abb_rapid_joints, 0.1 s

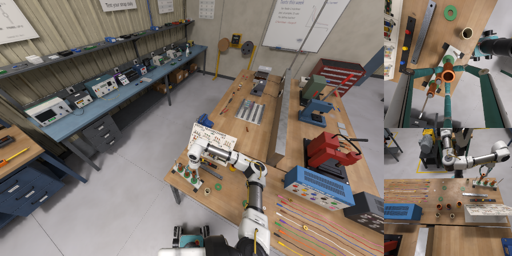R joints 79 30 -79 98 -99 97 107, 476 -30 185, 0 0 -100, -77 64 0, 29, tips 0 -20 198, 19 10 198, -19 10 199. Torso joints 491. Base. Camera 58 -8 1137, 68 -1 -73, -2 -100 0
MoveAbsJ [79.4,29.8,-79.2,98.2,-98.9,96.7,106.7], vmax, fine, tool0;
g_MoveTo 28.8;
Set_thumb [0.0,-20.0,197.7];
Set_index [18.7,9.8,198.5];
Set_middle [-19.0,9.7,198.8];
Set_torso [491.3];
Set_base [0.0,0.0,0.0];

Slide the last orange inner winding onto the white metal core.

MoveAbsJ [77.6,29.9,-80.2,98.1,-100.6,95.0,106.4], vmax, fine, tool0;
g_MoveTo 13.9;
Set_thumb [0.0,-12.3,195.8];
Set_index [2.9,3.5,193.5];
Set_middle [-3.0,3.7,193.8];
Set_base [0.0,0.1,0.0];
